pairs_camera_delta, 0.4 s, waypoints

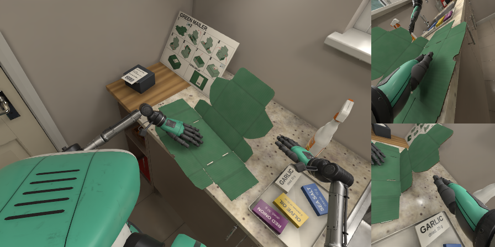R 362 151 849, -29 49 82, 4 -85 52, 29, tips 55 104 74, 27 144 97, 4 153 102, -18 145 98, -40 121 88. L -25 92 1011, 22 68 70, -94 -4 34, 23, tips 55 -104 74, 28 -138 102, 5 -147 109, -18 -141 101, -40 -124 84. Base. Camera 1708, 5 -65 -76

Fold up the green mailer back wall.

R: position x=-24 y=+9 z=-62 rotation rx=-15.1 ry=-1.0 rz=+6.7 grip=-1 index index_x=+0 index_y=-1 index_z=+1 ring ring_x=+0 ring_y=+0 ring_z=+0 little little_x=+0 little_y=+2 little_z=-3 | L: position x=-40 y=-47 z=-13 rotation rx=-0.3 ry=-0.5 rz=+1.9 grip=+4 index index_x=-1 index_y=-5 index_z=-5 middle middle_x=+0 middle_y=-5 middle_z=-5 ring ring_x=+0 ring_y=-4 ring_z=-3 little little_x=+0 little_y=+0 little_z=+1 | base forward=+0 left=+0 turn_left=+0.0
